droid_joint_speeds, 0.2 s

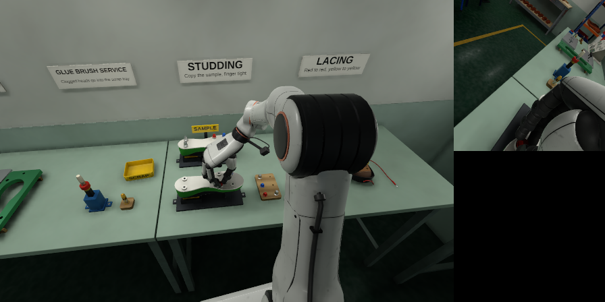R joints 10 18 106 15 83 -144, 535 46 144, -1 0 -100, -4 100 0, 4, tips 21 52 176, 34 77 178, 9 79 178, -14 57 89, -30 57 80. Torso joints 538. Base. Camera 24 138 761, 73 -17 -67, -22 -97 0

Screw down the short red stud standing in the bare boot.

[0.07, -0.64, 0.86, 1.06, -1.47, 1.58, 1.00, 0.000, 0.000, 0.000, 0.000, 0.000, 0.000, -0.003, -0.007, -0.004, 0.000, 0.005, -0.011, 0.001, 0.004, -0.006, 0.000, 0.000, 0.000, 0.00]
